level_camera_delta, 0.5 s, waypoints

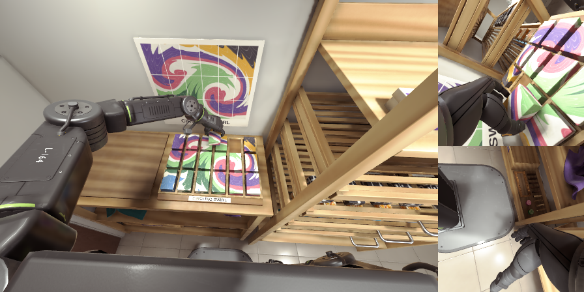R 217 976 -55, 32 80 -51, -43 60 68, 81, tips 13 -10 103, 18 89 104, 3 90 105, -11 90 102, -24 88 86. L -17 537 460, 0 98 20, -100 -1 5, 30, tips 12 -10 105, 12 -68 106, 5 -37 53, -8 -35 47, -18 -35 43. Base. Camera 1489, 0 80 60, 100 0 0

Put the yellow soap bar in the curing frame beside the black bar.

R500500500t500500500i500500500r500500500l500500500 L594544492501500499485t501484498i501515498m500500500r500500500l500500500 B500500500
